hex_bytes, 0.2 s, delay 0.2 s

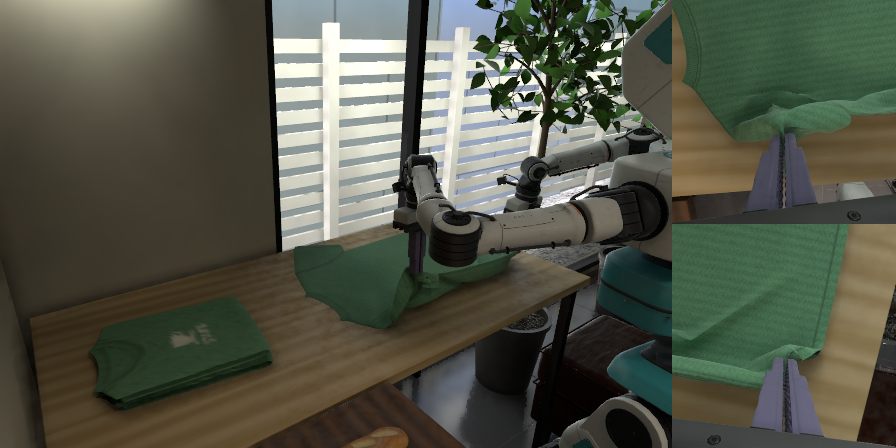R 555 587 1343, -8 99 11, 78 0 62, 4. L 203 523 1051, 2 100 -2, 79 0 62, 4. Base. Camera 658, 0 36 93, 100 0 0

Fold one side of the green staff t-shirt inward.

8567E381F7F97C77FEFE48DF7FC8298027867F9FC0800800800
